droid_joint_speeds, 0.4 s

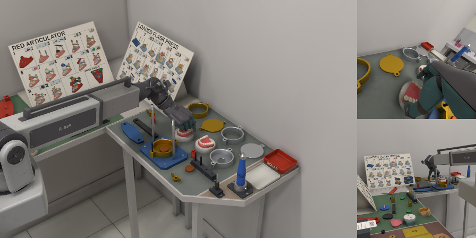R joints -16 80 167 -38 -63 97, 772 103 889, 24 12 -97, 45 -89 0, 42, tips 15 6 122, 15 89 122, 6 36 87, -9 32 78, -19 32 70. Torso joints 695. Base. Camera -122 -1188 2029, 45 68 -57, 83 -56 -1

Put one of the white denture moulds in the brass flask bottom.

[0.00, -0.03, 0.002, -0.01, 0.02, 0.02, 0.55, 0.000, 0.000, 0.000, 0.000, 0.000, 0.000, 0.000, 0.000, 0.000, 0.000, 0.000, 0.000, 0.000, 0.000, 0.000, 0.000, 0.000, 0.000, 0.000]
